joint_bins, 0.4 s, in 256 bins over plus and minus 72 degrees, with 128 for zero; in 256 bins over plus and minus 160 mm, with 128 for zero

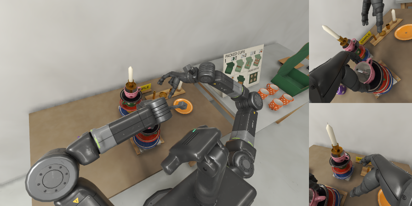R joints 127 63 -75 110 -90 72 -107, 553 -201 244, 9 55 -83, 99 -16 0, 90, tips 15 -7 124, 24 98 126, 6 97 126, -10 40 66, -21 39 60. L joints 146 18 -89 108 92 -80 76, 461 -43 215, 0 0 -100, -96 29 0, 76, tips 15 -1 124, 24 -93 126, 7 -93 125, -10 -41 66, -21 -39 59. Torso joints 96. Base. Camera 158 210 786, 48 -43 -76, -57 -81 10

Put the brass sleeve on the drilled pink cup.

122 117 118 110 118 129 101 150 128 139 128 128 118 128 128 117 128 128 128 128 128 128 128 123 152 134 136 131 137 128 167 127 121 128 128 133 128 128 135 128 128 128 128 128 128 128 128 128 128 128
